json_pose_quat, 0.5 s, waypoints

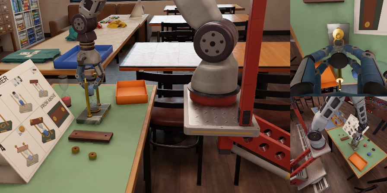R 737 -142 927, 0 0 -100, 100 -6 0, 27, tips 19 -21 147, 18 22 147, -18 22 147, -18 -20 147. Base. Camera 369 939 1337, 12 -91 -39, -99 -12 -3
{"arm": {"position": [0.737, -0.142, 0.927], "rotation": [0.002, 0.730, 0.684, 0.000], "gripper": 0.027, "thumb": [0.019, -0.021, 0.147], "index": [0.018, 0.022, 0.147], "middle": [-0.018, 0.022, 0.147], "ring": [-0.018, -0.020, 0.147]}, "base": [0.000, 0.000, 0.000]}

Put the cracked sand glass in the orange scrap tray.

{"arm": {"position": [0.737, -0.142, 0.949], "gripper": 0.008, "thumb": [0.018, -0.010, 0.144], "index": [0.018, 0.008, 0.142], "middle": [-0.018, 0.006, 0.142], "ring": [-0.018, -0.006, 0.142]}}
